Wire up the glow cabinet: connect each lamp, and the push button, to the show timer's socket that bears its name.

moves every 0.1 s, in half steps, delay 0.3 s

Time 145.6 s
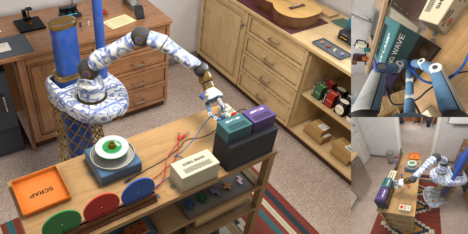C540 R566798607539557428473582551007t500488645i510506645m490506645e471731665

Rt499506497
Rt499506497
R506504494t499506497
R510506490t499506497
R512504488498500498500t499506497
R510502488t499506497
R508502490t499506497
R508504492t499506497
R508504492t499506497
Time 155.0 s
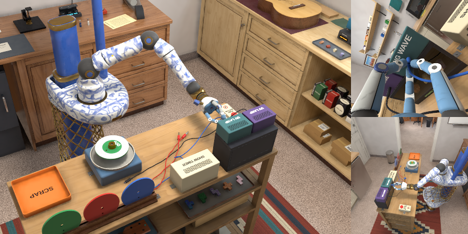C540 R566800605551506414497600505015t500483646i512507646m488508646e480748686

R502504502t500501500m503498500
R502502502
R500498504
R496488506502500502500
R494476512506500504500
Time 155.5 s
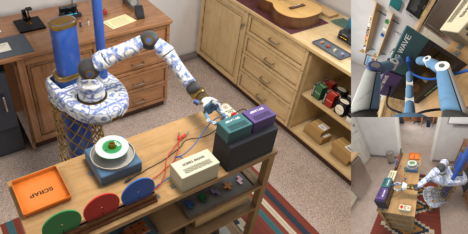C540 R566800607551506414497600505032t500476646i521512646m479512646e480747686

R488462522518500510500
R484456530530500518500
R484464526528500516500
R492476518520500512500
R500492506510500506500
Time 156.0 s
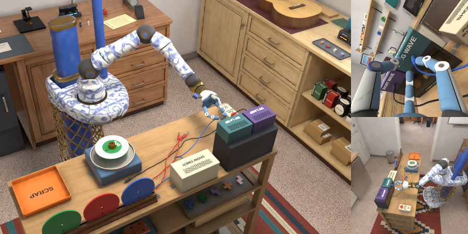C540 R564794611551516415492599513032t500476646i521512646m479512646e476740687

R502500500
hold
hold
R500500502504502502500t500503500i498499500m501499500
R492498506510504506500t500502499i497499499m502499499
R476494516522510512500t500506498i492496497m508495497
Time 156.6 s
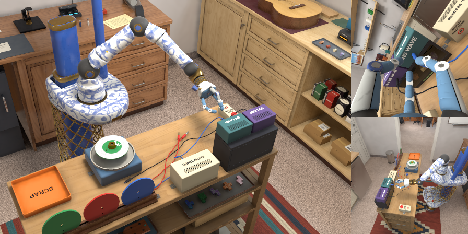C540 R561790615550529418485596525032t500476646i521512646m479512646e468728684

R464492525534516519500t500499500i501500500m500500501
R454494527544520523500t500503499i496498499m503498499
R450498523550522523500t500498502i503501502m498501502
R452504515552524521500t500502500i497498499m503498499
R460508509546522519500t500498501i502501501m499501501
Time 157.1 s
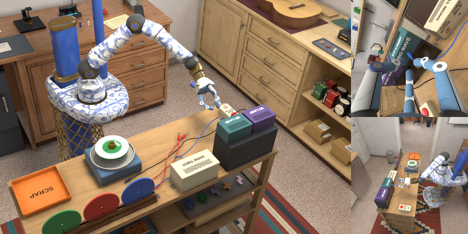C540 R555788619539548422479588543024t500480646i517510645m483510646e462721678

R476508504532516515500
R488506502518510508500m498501501
hold
hold
R502502496502500500500
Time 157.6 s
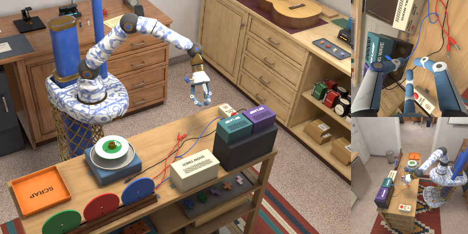C540 R544790623519577439478564573024t500479646i517510646m483510646e459718670

hold
hold
hold
R504504498500502500500
R500510494504508496500
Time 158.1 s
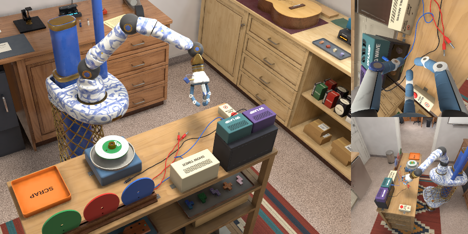C540 R543790623517579441478561576026t500479647i518510646m482510646e459718669

R498516492508518492500
R494524486510528486500e484488494
R490532484514540482500e486488486
R484538480518548478500e486490480
R482542480520558476500e486490476
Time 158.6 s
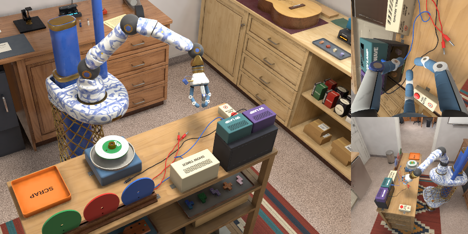C540 R542792623515581443488559580026t500478647i518510646m482510646e459718668

R478546478522568474500e486492472
R476546476524576470500e485492466
R474548476524584470500e481494462
R472548478524590470500e479494458
R470546478524598470500e477494454
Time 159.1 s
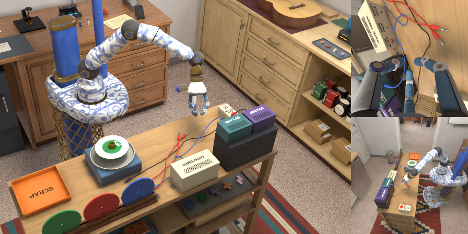C540 R537802618505587452542542580026t500478647i518510646m482510646e461721660

R468542477524604472500e471494452
R470536480522606474500e467492451
R472532482522606476500e463492449
R474526484520606480500e459490451
R474520484520606484500e457492451
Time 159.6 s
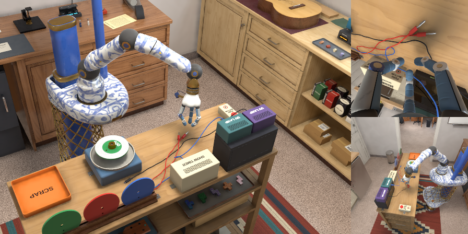C540 R528813613496596471597511520026t500478647i518510646m482510646e460725645

R476514484520602486500e453490455
R478508484520596490500e451488459
R480502484518592494500e451486463
R486498486518582496500e450486469
R488498486516574496500e450484475
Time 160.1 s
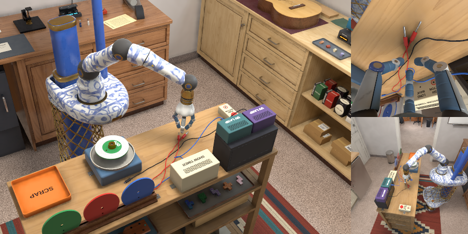C540 R520818610494600494574501433026t500478647i518510646m482510646e454729629

R488496488514564498500e452482481
R490494490512554500500e456480485
R494496490510542500500e462480491
R498496490508530500500e468478497
R500498494504516500500e474478504
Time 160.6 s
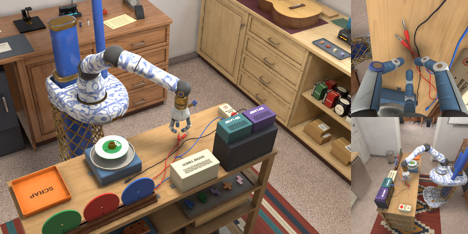C540 R516817608499599512511512401026t500478647i518510646m482510646e444731618

hold
hold
hold
hold
hold
hold
